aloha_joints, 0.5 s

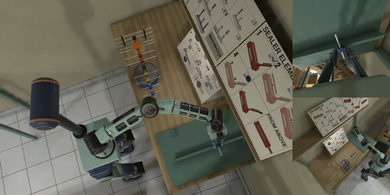R joints -13 69 -55 56 31 65 67, 678 -210 93, -1 -37 -93, 100 -2 0, 31. Torso joints 387. Base. Camera 370 -372 1782, 0 33 -94, 94 -32 -11
[-0.226, 1.210, -0.953, 0.976, 0.547, 1.142, 1.164, 0.22, 0.387, 0.000, 0.000, 0.000]

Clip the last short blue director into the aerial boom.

[-0.225, 1.210, -0.953, 0.976, 0.547, 1.141, 1.164, 0.00, 0.387, 0.000, 0.000, 0.000]
